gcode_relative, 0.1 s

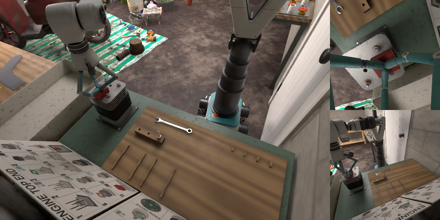R 531 -500 163, 1 0 -100, 35 -94 1, 0, tips 0 -7 160, 6 2 161, -5 3 161. Base. Camera 905 -74 662, -57 -25 -78, -32 94 -7

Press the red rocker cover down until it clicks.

G91 G1 X0.3 Y-0.7 Z7.5 A0.0 B0.0 C0.0 S13.3
M100 (index) 1.1 0.9 0.9
